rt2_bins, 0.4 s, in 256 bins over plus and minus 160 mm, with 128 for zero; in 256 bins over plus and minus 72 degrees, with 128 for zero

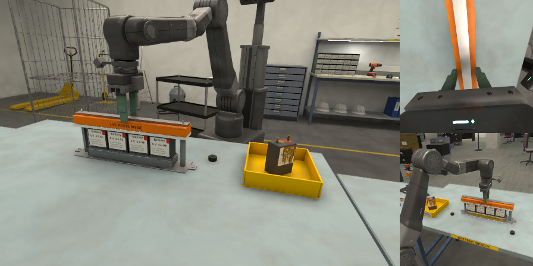R 660 12 143, 0 0 -100, -92 -40 0, 43. Base. Camera 1039 566 321, -75 -58 -33, -62 78 3

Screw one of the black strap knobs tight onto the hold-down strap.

0 115 144 149 128 128 128 154 128 128 128
